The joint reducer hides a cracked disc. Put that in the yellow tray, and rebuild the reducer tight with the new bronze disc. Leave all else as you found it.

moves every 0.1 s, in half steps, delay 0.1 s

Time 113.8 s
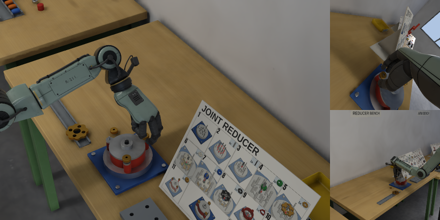C540 R481762532500600500573500432035t520529649i531583650m508583650r486548580e382715507

hold
Rt500503500i500497500m500497500
Rt500506500i500494500m500493500
Rt500509500i500491500m500491500
Rt500510500i500490500m500490500
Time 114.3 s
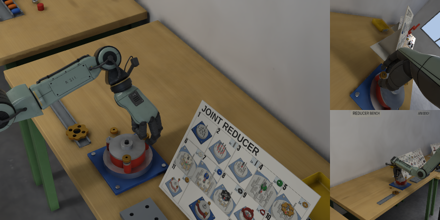C540 R481762532500600500573500432029t520532649i531580650m508580650r486548580e382715507

Rt500509500i500495500m500495500
Rt500505498i500497499m500497498
Rt502525491i498488496m499488494r500500497
Rt505541480i496479491m499480489r500500496
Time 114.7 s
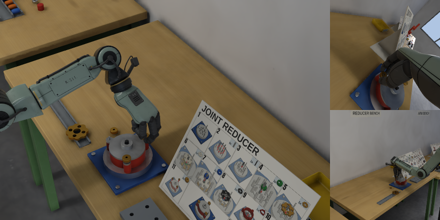C540 R481762532500600500573500432018t520537649i531574650m508574650r486548580e382715507

Rt507547475i496476489m499477487
Rt508547475i496475489m499476488r500500497
Rr500500497
Rt507547475r500501497
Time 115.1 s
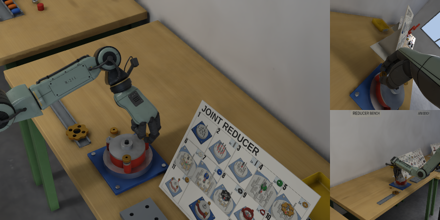C540 R481762532500600500573500432014t519539648i532572649m510573649r486548575e382715507

Rt508545477i495478491r500501497
R502498498500486500500t508543478i495480491m499477488r500501497
R500498498502456502500t508542480i495481492m499477489r500501497
R502498498502434500500t506541481i495482493m497479490r500501497
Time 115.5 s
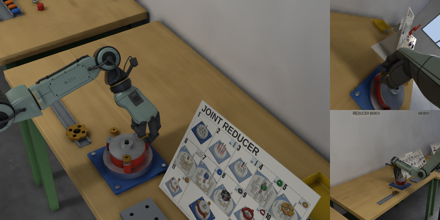C540 R481762532500600499576500435013t520540648i532570649m510573649r486550571e381716506

R502500502502428498500t503540481
R502500502500430498500t499538483i495481493m496483492r500501498
R502500504500434500500t497536484i496481492m498486493
R502498504502436500500t494534485m500488494
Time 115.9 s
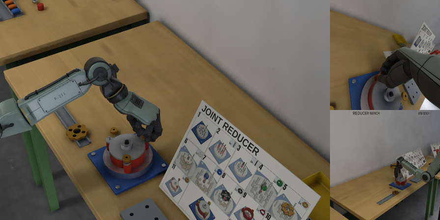C540 R481762531500600499598500481011t528540648i531573650m507568648r486551568e374721497

R502498502502436500500t492533485m501490494
R502498502502436500500t491533485i496479492m501490495
R502498504502438500500
R502498504502438500500t490534484m501489494
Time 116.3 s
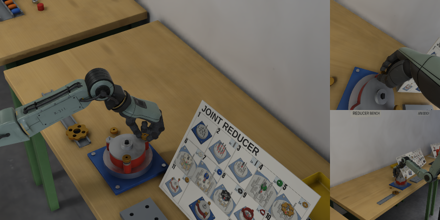C540 R481762531499600499596501530010t529541648i531574650m506568648r486551567e374722492

R500498502502436500500
R500498502502434500500t490534484
R502498502500432500500t491535484m500485493
R502498502500430500500
